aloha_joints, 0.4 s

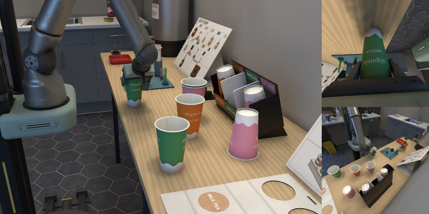R joints 26 24 8 131 46 60 -152, 373 46 96, -10 74 -67, -99 -13 1, 72. Torso joints 521. Camera 180 -1163 502, 23 89 -39, 97 -25 0
[0.452, 0.417, 0.147, 2.288, 0.810, 1.050, -2.645, 0.66, 0.521]

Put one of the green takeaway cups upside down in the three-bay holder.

[0.426, 0.360, 0.141, 2.289, 0.801, 1.021, -2.574, 0.64, 0.521]
